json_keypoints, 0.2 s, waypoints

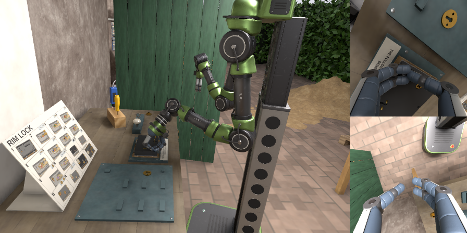R 325 -469 182, -1 0 -100, -8 100 0, 16, tips 0 -17 146, 12 16 147, -12 16 146. L 405 243 36, 10 11 -99, 67 73 15, 0, tips 0 6 129, 12 -5 130, -12 -5 130. Base. Camera 65 1178 616, 23 -90 -37, -96 -27 6
{"right": {"points": [325.3, -469.3, 302.3, 326.1, -486.9, 182.3, 323.2, -451.4, 182.3], "thumb": [0.0, -17.0, 145.5], "index": [11.5, 15.8, 147.1], "middle": [-11.5, 15.8, 146.5]}, "left": {"points": [393.5, 229.7, 154.3, 412.0, 250.0, 37.0, 398.6, 235.4, 34.1], "thumb": [0.0, 5.8, 128.7], "index": [11.5, -5.0, 130.2], "middle": [-11.5, -5.3, 129.9]}, "base": [0.0, 0.0, 0.000]}

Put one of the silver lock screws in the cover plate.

{"right": {"points": [325.5, -469.2, 302.2, 326.3, -486.8, 182.2, 323.4, -451.4, 182.3], "thumb": [0.0, -16.9, 145.5], "index": [11.5, 15.7, 147.1], "middle": [-11.5, 15.0, 146.4]}, "left": {"points": [394.0, 230.2, 160.3, 412.5, 250.4, 43.0, 399.1, 235.9, 40.1], "thumb": [0.0, 0.8, 125.7], "index": [11.5, -1.5, 128.2], "middle": [-11.5, -1.3, 127.9]}, "base": [-0.1, 0.0, 0.000]}
